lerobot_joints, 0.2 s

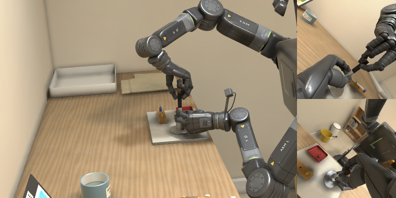R joints 130 12 -127 71 -33 108 30, 471 -121 150, 0 0 -100, -97 -26 0, 10, tips 14 34 124, 24 57 125, 6 61 126, -10 41 58, -22 41 53. L joints 43 13 -74 119 -38 -71 152, 466 -114 82, 55 -83 -9, -83 -55 0, 6, tips 15 -35 124, 24 -56 126, 7 -57 125, -10 -43 56, -22 -42 51. Torso joints 182. Base. Camera 558 1551 741, 1 -94 -34, -100 1 -6
{"right_j1.pos": 130.1, "right_j2.pos": 11.7, "right_j3.pos": -126.9, "right_j4.pos": 70.9, "right_j5.pos": -32.9, "right_j6.pos": 108.3, "right_j7.pos": 29.7, "right_grip.pos": 11, "right_thumb_x.pos": 14.1, "right_thumb_y.pos": 33.6, "right_thumb_z.pos": 123.8, "right_index_x.pos": 23.8, "right_index_y.pos": 56.7, "right_index_z.pos": 124.7, "right_middle_x.pos": 6.5, "right_middle_y.pos": 61.3, "right_middle_z.pos": 126.0, "right_ring_x.pos": -9.5, "right_ring_y.pos": 41.0, "right_ring_z.pos": 57.9, "right_little_x.pos": -21.8, "right_little_y.pos": 41.2, "right_little_z.pos": 52.6, "left_j1.pos": 43.4, "left_j2.pos": 12.8, "left_j3.pos": -73.7, "left_j4.pos": 118.6, "left_j5.pos": -38.2, "left_j6.pos": -71.0, "left_j7.pos": 152.2, "left_grip.pos": 6, "left_thumb_x.pos": 15.4, "left_thumb_y.pos": -35.2, "left_thumb_z.pos": 124.2, "left_index_x.pos": 23.8, "left_index_y.pos": -56.1, "left_index_z.pos": 126.0, "left_middle_x.pos": 7.5, "left_middle_y.pos": -56.8, "left_middle_z.pos": 125.5, "left_ring_x.pos": -10.3, "left_ring_y.pos": -42.8, "left_ring_z.pos": 55.8, "left_little_x.pos": -22.1, "left_little_y.pos": -42.2, "left_little_z.pos": 50.7, "t1.pos": 182.4, "forward.pos": 0.0, "left.pos": 0.0, "turn_left.pos": 0.0}

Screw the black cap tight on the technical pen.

{"right_j1.pos": 130.1, "right_j2.pos": 11.7, "right_j3.pos": -126.9, "right_j4.pos": 70.9, "right_j5.pos": -32.9, "right_j6.pos": 108.2, "right_j7.pos": 29.7, "right_grip.pos": 20, "right_thumb_x.pos": 15.1, "right_thumb_y.pos": 28.6, "right_thumb_z.pos": 123.8, "right_index_x.pos": 23.8, "right_index_y.pos": 64.7, "right_index_z.pos": 124.7, "right_middle_x.pos": 6.5, "right_middle_y.pos": 66.2, "right_middle_z.pos": 125.0, "right_ring_x.pos": -9.5, "right_ring_y.pos": 41.0, "right_ring_z.pos": 59.8, "right_little_x.pos": -21.8, "right_little_y.pos": 41.2, "right_little_z.pos": 54.6, "left_j1.pos": 43.4, "left_j2.pos": 12.7, "left_j3.pos": -73.7, "left_j4.pos": 118.5, "left_j5.pos": -38.2, "left_j6.pos": -71.0, "left_j7.pos": 152.1, "left_grip.pos": 0, "left_thumb_x.pos": 18.1, "left_thumb_y.pos": -57.9, "left_thumb_z.pos": 115.3, "left_index_x.pos": 20.7, "left_index_y.pos": -40.8, "left_index_z.pos": 119.2, "left_middle_x.pos": 6.5, "left_middle_y.pos": -49.5, "left_middle_z.pos": 122.2, "left_ring_x.pos": -10.7, "left_ring_y.pos": -42.3, "left_ring_z.pos": 55.7, "left_little_x.pos": -21.4, "left_little_y.pos": -41.4, "left_little_z.pos": 51.4, "t1.pos": 182.4, "forward.pos": 0.0, "left.pos": 0.0, "turn_left.pos": 0.0}
